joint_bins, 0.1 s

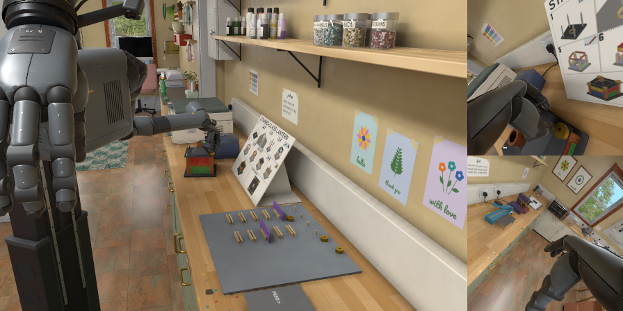R joints 62 114 -44 97 -100 91 -117, 478 -500 530, -1 0 -100, 50 -87 0, 96, tips 17 -13 122, 29 106 123, 6 107 125, -18 107 121. L joints -34 27 50 91 22 -58 35, 102 780 125, 0 0 -100, -15 -99 0, 26, tips 15 -26 124, 25 -68 125, 6 -68 125, -13 -40 66. Torso joints 848. Base. Camera 740 -763 660, -31 89 -32, 94 33 0

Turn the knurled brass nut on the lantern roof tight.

128 128 128 128 128 128 128 255 128 128 128 128 128 128 128 128 128 128 128 128 130 128 127 128 126 127 130 62 128 128 127 128 128 128 128 128 128 128 128 128 128 128 128 128
